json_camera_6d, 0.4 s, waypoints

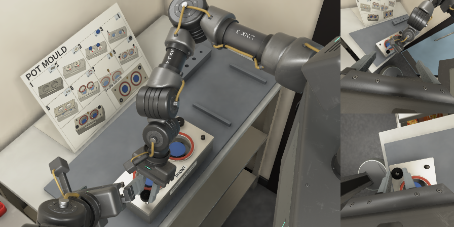R -64 214 1188, -20 82 54, -82 -44 37, 30. L -117 145 873, 24 -14 96, 94 -21 -26, 110. Base. Camera 2001, -1 -63 -78
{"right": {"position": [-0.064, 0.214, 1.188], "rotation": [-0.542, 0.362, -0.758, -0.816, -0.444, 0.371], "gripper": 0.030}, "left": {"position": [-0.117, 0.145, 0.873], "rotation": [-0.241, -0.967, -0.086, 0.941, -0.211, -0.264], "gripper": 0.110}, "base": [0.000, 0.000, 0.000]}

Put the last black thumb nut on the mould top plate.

{"right": {"position": [-0.064, 0.216, 1.190], "rotation": [-0.518, 0.374, -0.769, -0.833, -0.424, 0.355], "gripper": 0.001}, "left": {"position": [-0.117, 0.145, 0.874], "rotation": [-0.240, -0.967, -0.086, 0.941, -0.210, -0.264], "gripper": 0.110}, "base": [0.000, 0.000, 0.000]}
